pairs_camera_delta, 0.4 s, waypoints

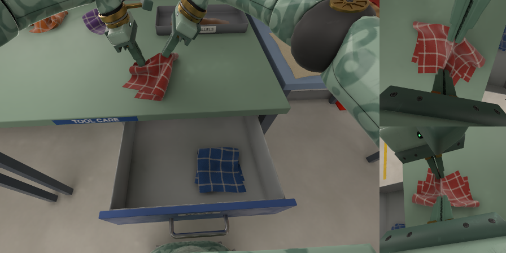R -69 -222 533, -55 50 68, -7 -83 55, 2. L -152 -203 555, 24 53 81, 7 83 -56, 3. Base. Head -3 56. Camera 1270, 0 -56 -83

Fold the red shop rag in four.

R: position x=+0 y=+0 z=+0 grip=-1 | L: position x=-1 y=+2 z=+2 rotation rx=-0.1 ry=-0.4 rz=+0.3 grip=+40 | base forward=+0 left=+0 turn_left=+0.0
